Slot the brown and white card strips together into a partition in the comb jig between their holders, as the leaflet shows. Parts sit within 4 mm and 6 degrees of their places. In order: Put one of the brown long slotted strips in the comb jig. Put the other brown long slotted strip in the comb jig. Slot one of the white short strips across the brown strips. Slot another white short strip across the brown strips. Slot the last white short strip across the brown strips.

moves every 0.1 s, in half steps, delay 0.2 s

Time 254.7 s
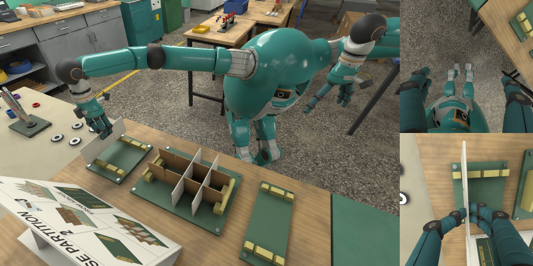C543 R414620377508600497590491458000t500494644i512508646m488508646e456575436 L605594387499600500405499468126t500575645i512426647m488426647e677548406

R573440467
R587466459
R596486456499500498500
R601498456
R599504457e502500488
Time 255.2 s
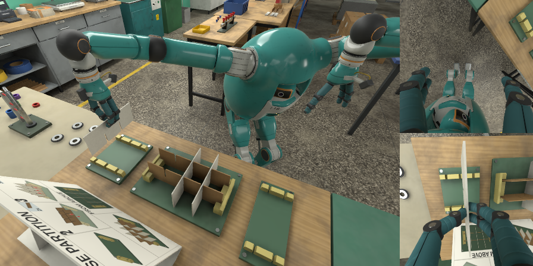C543 R430601371507600497590492458000t500494644i512508646m488508646e458568435 L605594387499600500405499468126t500575645i512426647m488426647e677548407

R599504457500500496500e504496483
R601504456e506496476
R598504455
R591508458499500498500
R580510464
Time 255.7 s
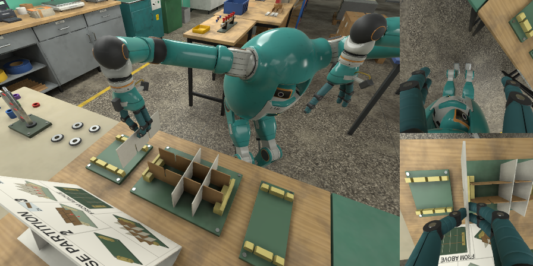C543 R457601359509600497590491458000t500494644i512508646m488508646e458568431 L605594387499600500405499468126t500575645i512426647m488426647e677548407

R557516476
R534520487499500498500
R515512494
R504504499499500498500
hold
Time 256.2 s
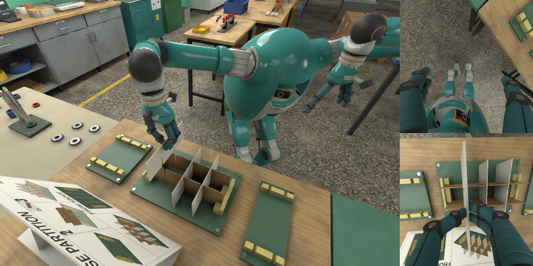C543 R476605351509600497590490457000t500494644i512508646m488508646e460567424 L605594387499600500405499468126t500575645i512426647m488426647e677548406

hold
R498506501499500498500
R496514501
R496520501499500498500
R498522501t500527482i500476487
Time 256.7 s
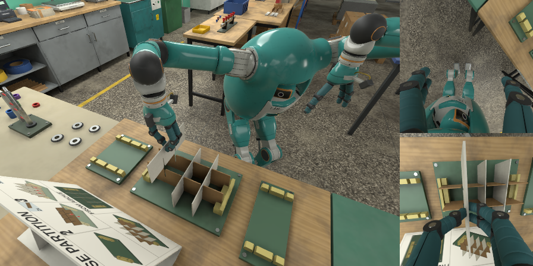C543 R476606350510599496590489457000t500494644i512508646m488508646e460568424 L605594387499600500405499468126t500575645i512426647m488426647e677548407

R500522500
R500522500
R500528500
R500536500
R500542500
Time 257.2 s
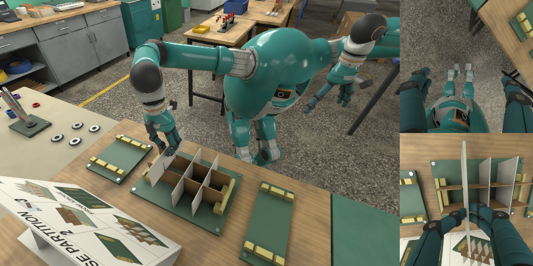C543 R476612351511599496590488457000t500494644i512508646m488508646e459569426 L605594387499600500405499468126t500575645i512426647m488426647e677548407

R500542500
R500544500
R500542500
R498536501
R498526501
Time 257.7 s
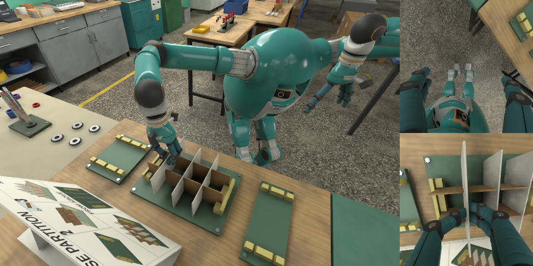C543 R476623350511599496590488457000t500494644i512508646m488508646e459570427 L605594387499600500405499468126t500575645i512426647m488426647e677548407

R500514500
hold
hold
hold
R500502500t500514492i500487494m500487494
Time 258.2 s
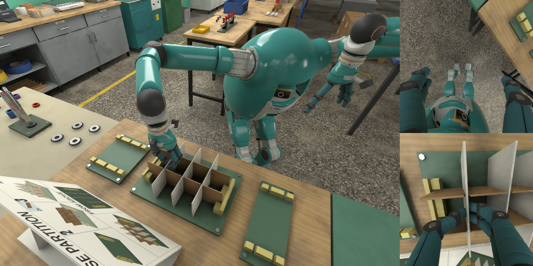C543 R476629351511599496590488457000t500493644i512508646m488508646e458571427 L605594387499600500405499468126t500575645i512426647m488426647e677548407

Rt500499500i500499500m500499500
Rt500499500i500501500m500501500
Rt500498500i500503500m500503500
Rt500497500i500504500m500504500
Rt500492500i500507500m500507500
Rt500492500i500507500m500507500
Ri500504500m500504500
hold
Rt500499501
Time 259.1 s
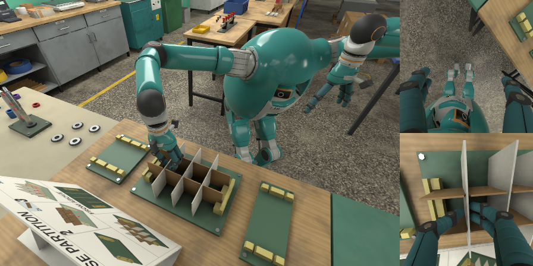C543 R476629351511599496590488457012t500486645i512514646m488515646e458571427 L605594387499600500405499468126t500575645i512426647m488426647e677548406

hold
hold
R500482500
R500462500
R501440502
R504422505t500496500i500504501m500504501
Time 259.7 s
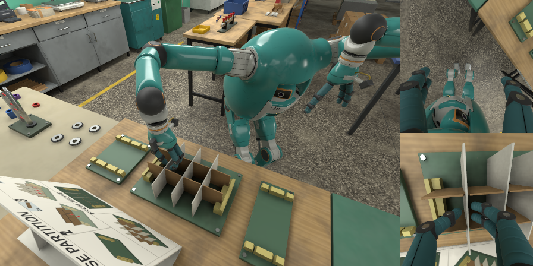C543 R476626351511599496590488457016t500483646i512516646m488516646e458571427 L605594387499600500405499468126t500575645i512426647m488426647e677548407

R508416516t500487500i500513501m500513501
R513418527t500479499i500521500m500521500
R514428531t500482500
R515438528m500512500
R513456523i500505500
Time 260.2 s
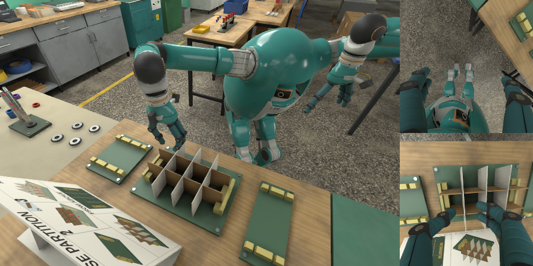C543 R478607354511599495590488457037t500472646i512526647m488526647e458571428 L605594387499600500405499468126t500575645i512426647m488426647e677548407

R508472516
R503488507m500501500
Ri500501500
R500500500
hold
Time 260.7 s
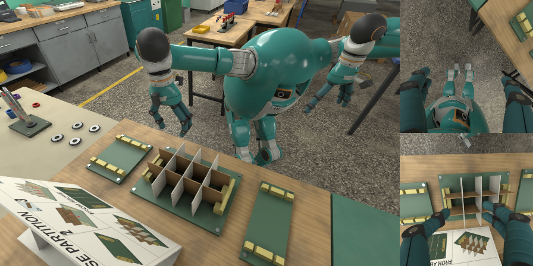C543 R480597360511599496590488457059t500461646i512537647m488538647e458571428 L605594387499600500405499468126t500575645i512426647m488426647e677548407

hold
hold
hold
hold
hold
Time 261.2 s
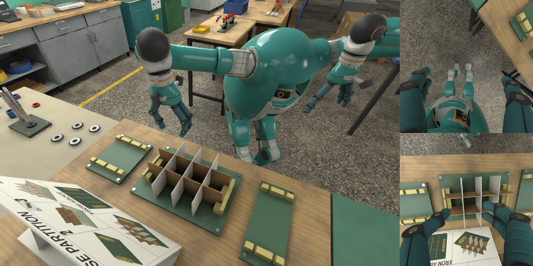C543 R480597360511599496590488457060t500461646i512538647m488538647e458571428 L605594387499600500405499468126t500575645i512426647m488426647e677548407

hold
hold
hold
hold
hold
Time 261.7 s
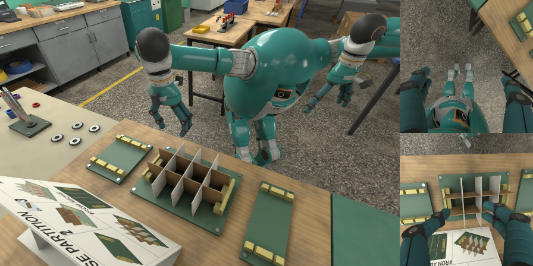C543 R480597360511599496590488457060t500461646i512538647m488538647e458571428 L605594387499600500405499468126t500575645i512426647m488426647e677548407

done
